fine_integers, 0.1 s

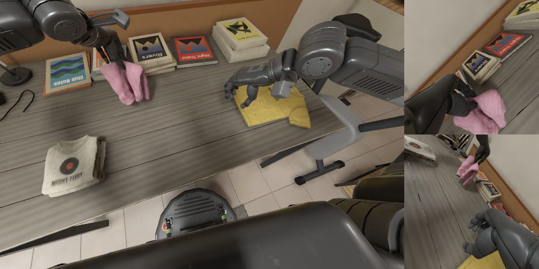R 439 -200 901, 0 0 -100, 74 67 0, 34, tips 15 23 125, 21 71 126, 4 71 125, -13 71 121, -27 74 110. L 634 149 934, 7 -1 -100, -100 6 -7, 0, tips 14 -38 125, 22 -52 126, 7 -53 126, -13 -47 122, -28 -49 109. Base. Head -12 52. Camera 175 -16 1241, 43 -13 -89, -20 -98 4
43945,-20046,90106,-12694,-28726,-26,3351,1528,2274,12461,2089,7135,12553,433,7116,12503,-1270,7119,12130,-2747,7379,10963,63428,14946,93400,-21188,22543,-791,0,1424,-3824,12468,2194,-5186,12614,672,-5292,12618,-1264,-4710,12179,-2786,-4925,10937,0,0,0,-2085,9142

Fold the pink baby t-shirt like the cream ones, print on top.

43941,-20043,90095,-12694,-28723,-34,3348,1524,2284,12461,2089,7177,12565,409,7187,12536,-1243,7092,12122,-2737,7377,10965,63572,14814,92340,-22210,21193,-1038,0,1974,-7542,10527,1863,-2986,11571,485,-4103,12015,-1258,-4719,12166,-2773,-4950,10936,23,14,-3,-2085,9142
